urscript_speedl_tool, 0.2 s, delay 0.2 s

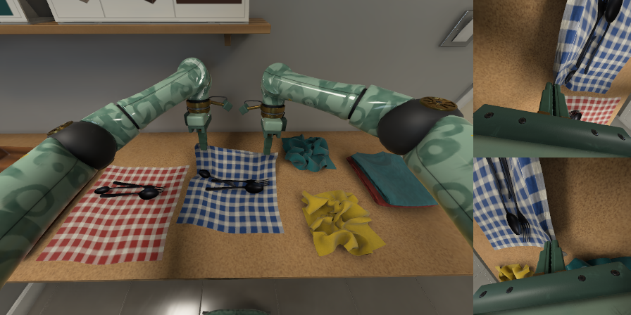R 102 365 389, -1 98 -22, 5 22 98, 2. L -111 357 403, 0 98 -21, -5 -21 -98, 2. Base. Head 0 46. Camera 1265, 0 72 70, 100 0 0

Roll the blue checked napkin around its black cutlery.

speedl(in_tool([0.004, -0.050, -0.021, -0.19, 0.02, 0.00]), a=5) # right
rq_move(247) # right
speedl(in_tool([0.004, 0.055, -0.022, 0.23, -0.02, 0.00]), a=5) # left
rq_move(247) # left
set_base([0.000, 0.000, 0.00])
set_head([0.00, 0.00])
